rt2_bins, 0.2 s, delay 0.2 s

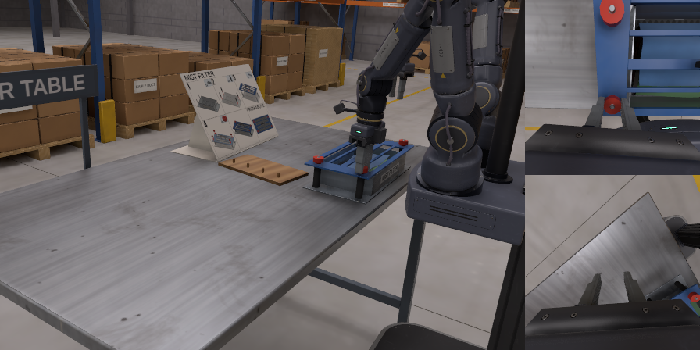R 390 -413 192, 0 0 -100, -82 57 0, 39. L 273 200 92, 2 0 -100, -10 -100 -1, 27. Base. Camera -144 1409 491, 49 -81 -33, -85 -53 5

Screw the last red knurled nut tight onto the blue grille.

0 128 128 128 128 128 128 165 128 128 127 128 128 128 157 128 128 128
